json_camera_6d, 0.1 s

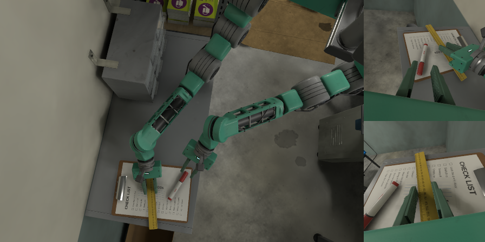R -129 300 945, 7 92 38, -100 9 -3, 33. L 19 204 878, -40 74 54, -84 -53 10, 32. Base. Camera 2102, 1 -20 -98
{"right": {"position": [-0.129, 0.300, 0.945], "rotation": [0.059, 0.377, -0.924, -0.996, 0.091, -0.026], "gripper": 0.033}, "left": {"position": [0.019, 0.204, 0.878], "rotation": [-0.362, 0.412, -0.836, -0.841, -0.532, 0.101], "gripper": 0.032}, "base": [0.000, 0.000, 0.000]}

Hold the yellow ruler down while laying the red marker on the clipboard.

{"right": {"position": [-0.129, 0.300, 0.945], "rotation": [0.059, 0.377, -0.924, -0.996, 0.091, -0.026], "gripper": 0.049}, "left": {"position": [0.018, 0.205, 0.878], "rotation": [-0.362, 0.413, -0.836, -0.841, -0.531, 0.102], "gripper": 0.032}, "base": [0.000, 0.000, 0.000]}
